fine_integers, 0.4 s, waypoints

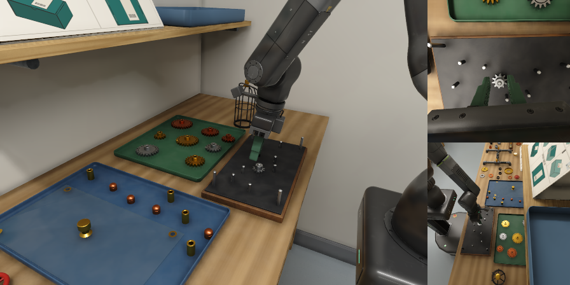R 433 -146 78, 14 1 -99, 9 -100 0, 30. Camera 263 483 428, 38 -81 -45, -90 -44 4
43319,-14645,7769,-31229,-1364,-2148,2979

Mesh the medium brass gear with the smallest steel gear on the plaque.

54502,-13609,9316,-31409,-499,-832,2979
